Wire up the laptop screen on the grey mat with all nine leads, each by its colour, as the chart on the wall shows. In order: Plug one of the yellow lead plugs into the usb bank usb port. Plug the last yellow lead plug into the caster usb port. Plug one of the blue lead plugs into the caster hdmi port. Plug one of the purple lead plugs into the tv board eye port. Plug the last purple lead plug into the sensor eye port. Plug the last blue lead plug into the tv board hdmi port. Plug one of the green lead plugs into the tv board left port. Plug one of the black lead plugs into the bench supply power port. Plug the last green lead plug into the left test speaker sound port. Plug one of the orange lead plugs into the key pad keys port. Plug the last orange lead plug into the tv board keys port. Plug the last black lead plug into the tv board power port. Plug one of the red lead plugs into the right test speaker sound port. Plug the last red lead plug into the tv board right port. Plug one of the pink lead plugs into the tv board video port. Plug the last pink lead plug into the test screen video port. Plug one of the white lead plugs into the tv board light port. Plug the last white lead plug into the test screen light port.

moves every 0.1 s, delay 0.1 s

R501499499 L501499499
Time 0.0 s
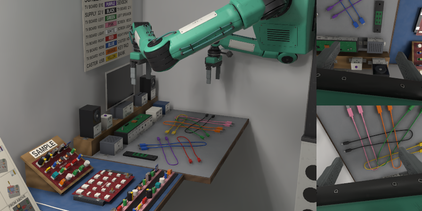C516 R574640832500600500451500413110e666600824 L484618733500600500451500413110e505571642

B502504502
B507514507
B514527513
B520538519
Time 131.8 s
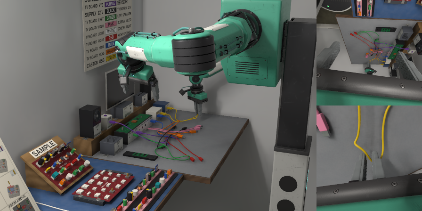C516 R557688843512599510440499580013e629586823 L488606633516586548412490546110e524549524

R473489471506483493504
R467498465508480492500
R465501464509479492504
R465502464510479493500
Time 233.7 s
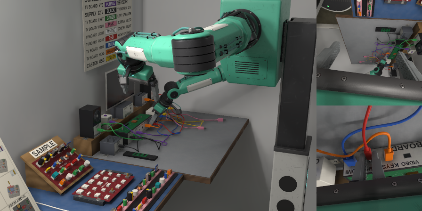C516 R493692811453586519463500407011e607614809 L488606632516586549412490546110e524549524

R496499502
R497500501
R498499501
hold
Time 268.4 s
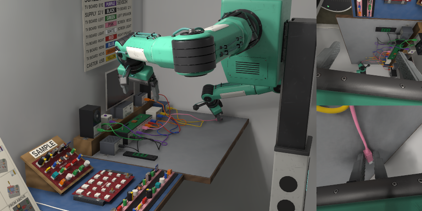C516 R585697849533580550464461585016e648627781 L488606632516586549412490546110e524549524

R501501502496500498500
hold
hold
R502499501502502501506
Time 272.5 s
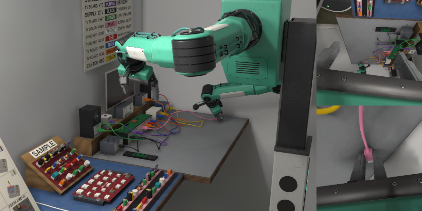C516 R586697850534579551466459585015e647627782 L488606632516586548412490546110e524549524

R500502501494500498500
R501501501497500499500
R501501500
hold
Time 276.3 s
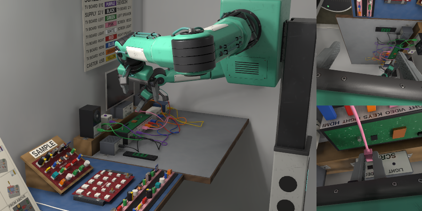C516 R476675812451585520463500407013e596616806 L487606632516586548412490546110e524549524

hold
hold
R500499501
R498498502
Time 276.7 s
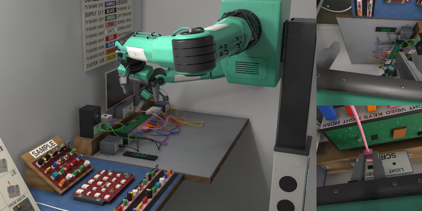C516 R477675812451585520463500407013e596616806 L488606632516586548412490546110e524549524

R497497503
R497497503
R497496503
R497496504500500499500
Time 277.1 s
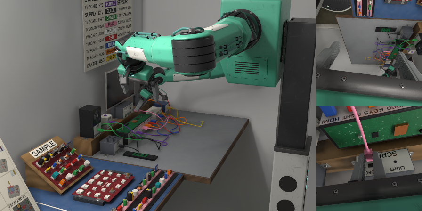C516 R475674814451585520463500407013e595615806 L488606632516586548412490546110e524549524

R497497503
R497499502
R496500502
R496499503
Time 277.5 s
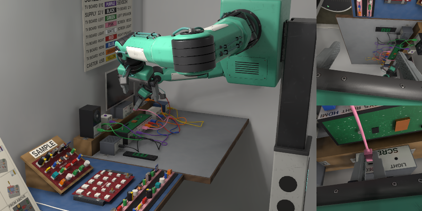C516 R473673815452586519463500407013e593615806 L488606632516586548412490546110e524549524

R496499502
R496499502
R494499503500500501500
R493499504
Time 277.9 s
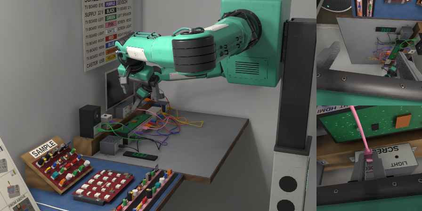C516 R472673815452586519463500407013e591615805 L488606632516586549412490546110e524549524

R493499504501500502500
R492500504
R490500505
R488499506501500503500
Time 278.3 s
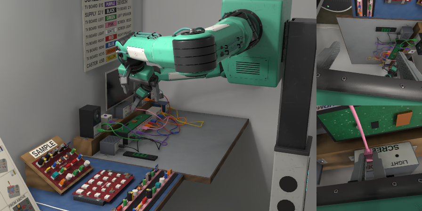C516 R470673816452586519463500407013e589615805 L488606632516586549412490546110e524549524

R490499505
hold
hold
hold
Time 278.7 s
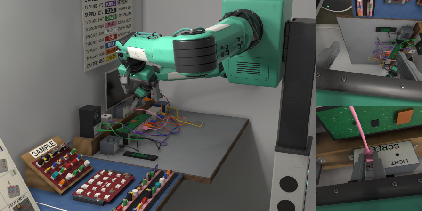C516 R470673816452586519464500407013e588615804 L488606632516586549412490546110e523549524

R496500503501500502500 L493508495498493501492
R500500501500500501510 L485518488496484501478
R501500500500500501507 L478528481494476501500
R503498499 L472535476492471500485
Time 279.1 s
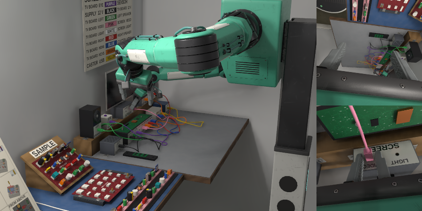C516 R469674816452586518464500407022e588615805 L483612629507588547405491531088e526548523

R510489497 L470538472491467499500
R516481496 L469538470491466498484
R526475497500502500500 L468538471491466497500
R536472500500505499504e530486517 L468539472492467496485
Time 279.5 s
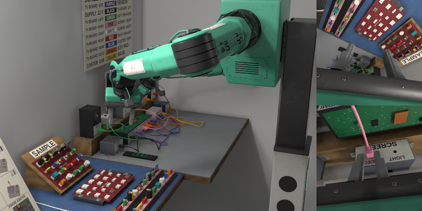C516 R474668815452585519463500407020e592614807 L469629617489594533402495483057e525549524

R544475505499508499500 L469539471492467495500
R549481510499511499503 L470539471493467494487
R550484512499512499500 L471541473494467494500
R547485512499511500500 L472543475495469494494
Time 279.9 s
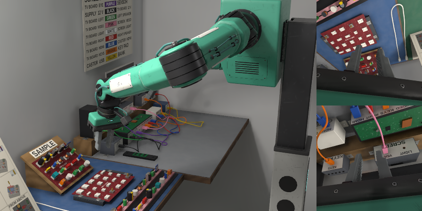C516 R493658818456586525451500413027e608607814 L455647605485598516421498438029e518556527

R538488509500509500500 L475547479496473494500
R527492506500506499500 L479550483497477495500e478528519
R514495504 L483553488497482496500e479528520
L486551493498486497500e481529521
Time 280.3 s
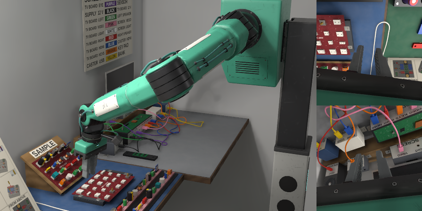C516 R508654821459586530441500419027e622600817 L444668596489599505451499413023e510568534

L491541496499490498500
L494529497499493499500
L498514499
hold
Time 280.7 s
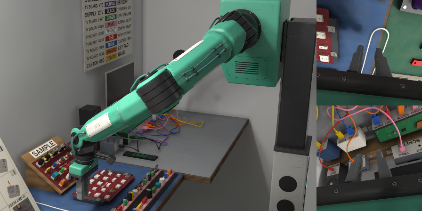C516 R508654821460587530441500419027e623599818 L440685595492600502463499407023e504578541

hold
hold
L500499500
hold
L500505500500500500497
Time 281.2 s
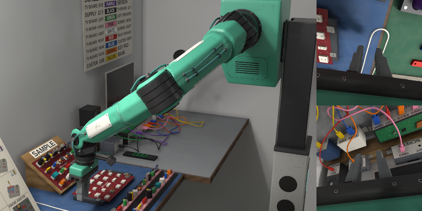C516 R508654821460587530441500419027e623599818 L440685595492600502463499407023e504579542

L498515500501501500500
L497522500
L497523501
L498518500500501500500
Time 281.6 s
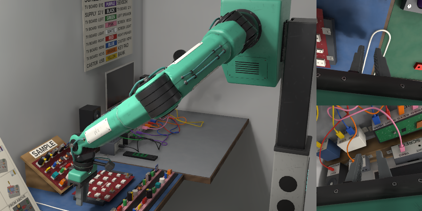C516 R508654821460587530441500419027e623599818 L439691595492600503462500407020e503582544

L499507500
L501500500500500501497
L501498500500500501497
hold
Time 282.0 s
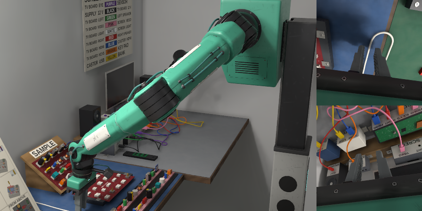C516 R508654821460587530441500419027e623599818 L438696595492600503461500408017e502585546

hold
L501499500
hold
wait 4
L500499499
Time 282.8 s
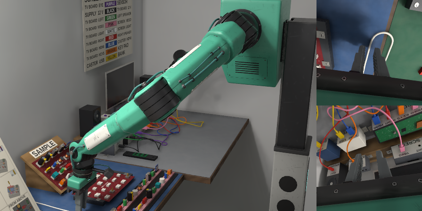C516 R508654821460587530441500419027e623599818 L438695595492600503461500408017e502585546

hold
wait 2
L501500501
L502502501
L502503500
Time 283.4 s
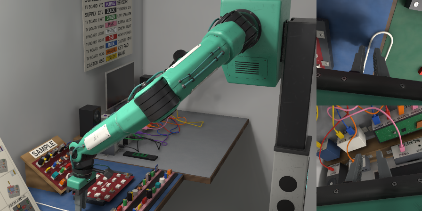C516 R508654821460587530441500419027e623599818 L438696595492600503461500408017e502585546

L502504500
L501504500
L501503500
L501502500
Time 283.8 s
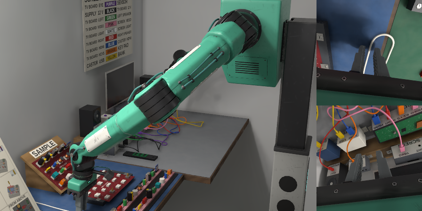C516 R508654821460587530441500419027e623599818 L438698595492600503461500408017e502586547

L501502500
L501503500
L501503500
L501502500
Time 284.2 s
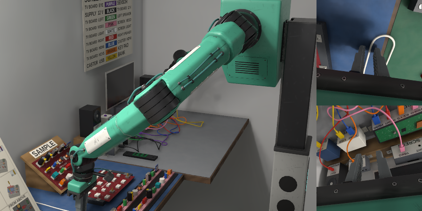C516 R508654821460587530441500419027e623599818 L438699595492600503461500408017e502587547

L501502499
L501502499
hold
hold
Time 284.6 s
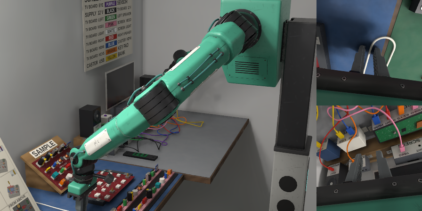C516 R508654821460587530441500419027e623599818 L438700595492600503461500408017e502588548

hold
L501499500
L501500500501500499500
L501502500
L501499500500500500500
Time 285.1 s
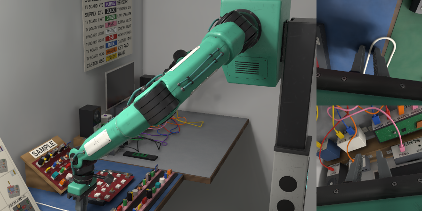C516 R508654821460587530441500419027e623599818 L438701595493600504461501408017e502588548

hold
hold
hold
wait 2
L501499500500500500483
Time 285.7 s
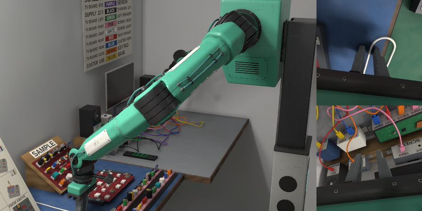C516 R508654821460587530441500419027e623599818 L438701595493600504461501408017e502588548

hold
hold
hold
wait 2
L499488501500499500500
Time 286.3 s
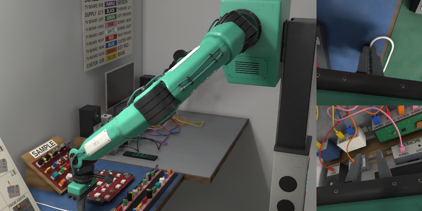C516 R508654821460587530441500419027e623599818 L438701595493600504461501408003e502588548

L498477502
L497470502500499501500
L497468502500499501500
L495464503500499501500
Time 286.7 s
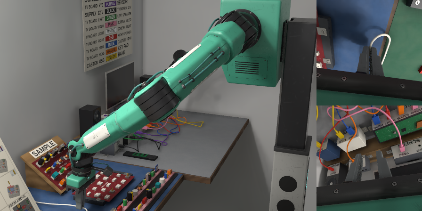C516 R508654821460587530441500419027e623599818 L437693596492600504463500407003e502584545

L493462504501500502500
L492460504501500503500
L492459505501500504500
L491458505502500504500
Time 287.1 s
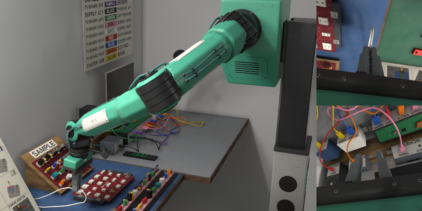C516 R508654821460587530441500419027e623599818 L434676597489599504463500407003e503577541

L490457504502500504500
L491457505502500504500
L491458505502500504500e501485495
L490457505502500505500e500484496
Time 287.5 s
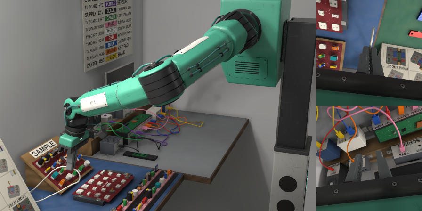C516 R508654821460587530441500419027e623599818 L430658599483598507463500407003e505571538

L491457505501500505500e502488496
L493458505501500504500e502491497
L493459504502500504500
L494459504502500505500
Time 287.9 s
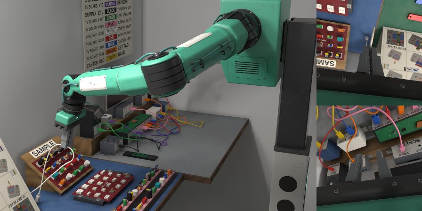C516 R508654821460587530441500419027e623599818 L425640602476597509463500407003e506564535

L497460504502500505500
L498460504502500506500
L499461503502500506500
L501461502502500506500
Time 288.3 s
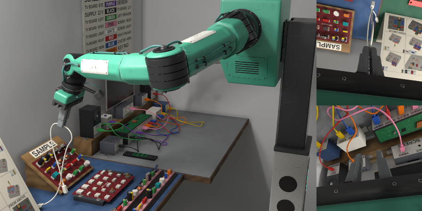C516 R508654821460587530441500419027e623599818 L423622604469594512463500407003e509560533

L502463503503500506500
L504464503503500506500
L504464502502500506500
L505465502502500506500
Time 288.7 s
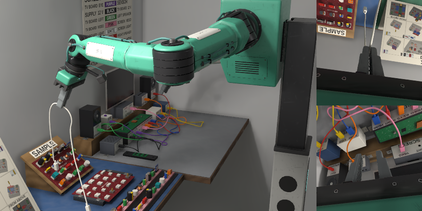C516 R508654821460587530441500419027e623599818 L423606605460590516463500407003e513556530

L505464502503500506500
L505464502503500506500
L505464502502500506500
L505464502502500506500
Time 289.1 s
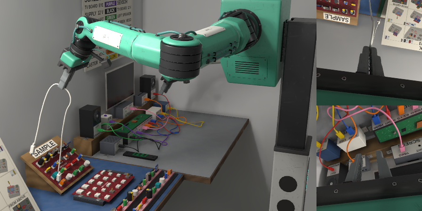C516 R508654821460587530441500419027e623599818 L425590605452586519464500407003e516552528

L505464502502500506500
L505465502502500506500
L505466502502500506500
L505469502502500505500
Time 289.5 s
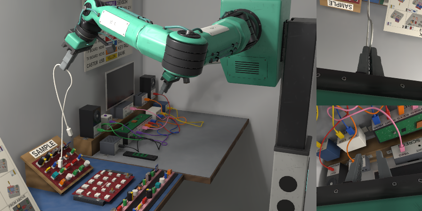C516 R508654821460587530441500419027e623599818 L427575606445581521464500407003e519550526

L504474501502500504500
L502484500501500503500
hold
L501499500
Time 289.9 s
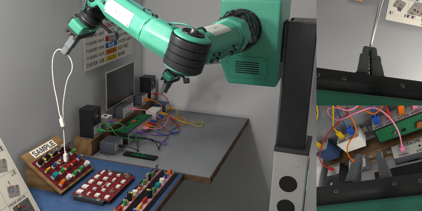C516 R508654821460587530441500419027e623599818 L428565607440577523464500407003e520549526

hold
hold
L502499500
hold
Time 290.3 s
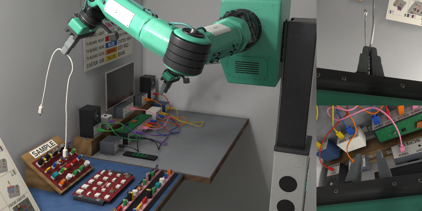C516 R508654821460587530441500419027e623599818 L428565607440576523464500407003e520549526

hold
hold
hold
hold
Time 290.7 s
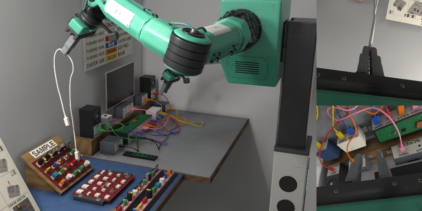C516 R508654821460587530441500419027e623599818 L428565607440577523464500407003e520549526

hold
hold
hold
hold
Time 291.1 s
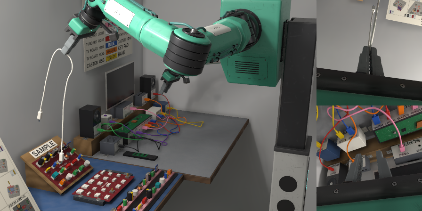C516 R508654821460587530441500419027e623599818 L428565607440577523464500407003e520549526

hold
hold
hold
hold
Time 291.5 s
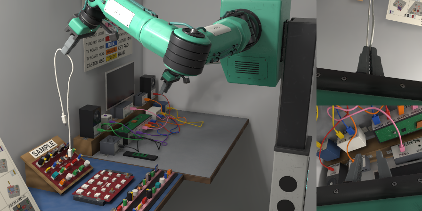C516 R508654821460587530441500419027e623599818 L428565607440577523464500407003e520549526

hold
hold
hold
hold
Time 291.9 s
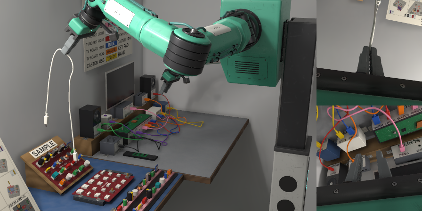C516 R508654821460587530441500419027e623599818 L428565607440577523464500407003e520549526

hold
hold
hold
hold
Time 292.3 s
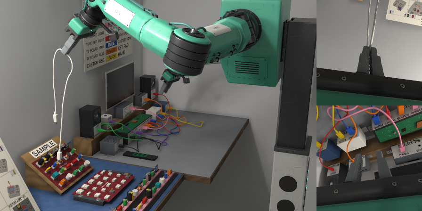C516 R508654821460587530441500419027e623599818 L428565607440577523464500407003e520549526

hold
hold
hold
hold
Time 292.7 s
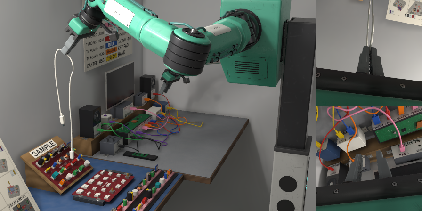C516 R508654821460587530441500419027e623599818 L428565607440577523464500407003e520549526

hold
hold
hold
hold
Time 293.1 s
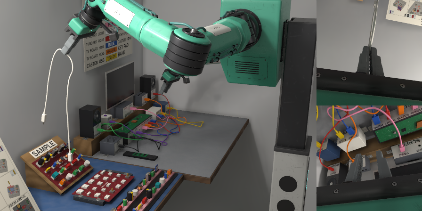C516 R508654821460587530441500419027e623599818 L428565607440577523464500407003e520549526

hold
hold
hold
hold
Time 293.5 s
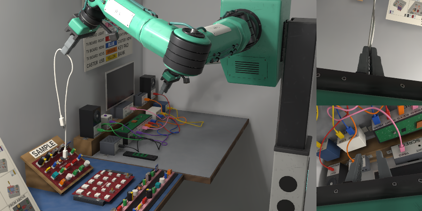C516 R508654821460587530441500419027e623599818 L428565607440577523464500407003e520549526

hold
hold
hold
hold
